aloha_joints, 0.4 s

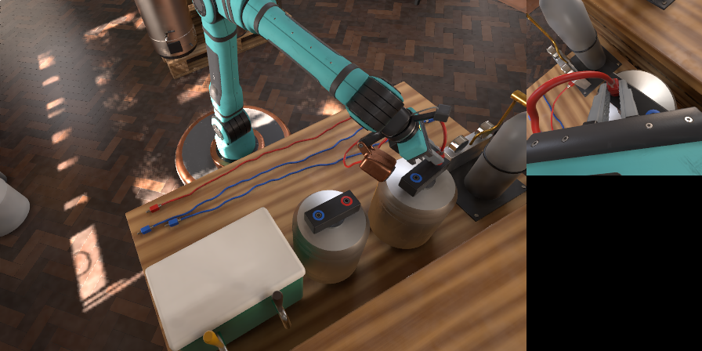R joints -8 6 92 40 55 117, 807 225 278, 41 59 -70, 82 -57 1, 16. Camera 1039 -292 893, -53 22 -82, 50 86 -10
[-0.142, 0.109, 1.598, 0.700, 0.952, 2.035, 0.14]

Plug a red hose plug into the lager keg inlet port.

[-0.142, 0.110, 1.592, 0.696, 0.955, 2.040, 0.33]
